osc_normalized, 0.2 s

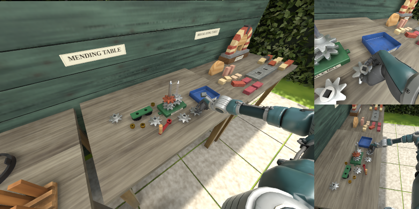R 530 -498 27, 31 32 -89, 72 -69 1, 19, tips 19 23 124, 16 69 125, 7 45 63, -10 43 56, -22 42 51. Base. Head -23 42. Camera 129 -38 575, 68 -28 -68, -39 -92 0

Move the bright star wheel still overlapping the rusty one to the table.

[-0.026, 0.009, 0.109, 0.004, 0.007, -0.072, 0.14, -0.010, -0.070, 0.004, -0.003, 0.090, 0.000, 0.000, 0.002, 0.028, 0.001, -0.009, 0.025, 0.002, -0.005, 0.021, 0.000, 0.000, 0.000, 0.000, 0.000]
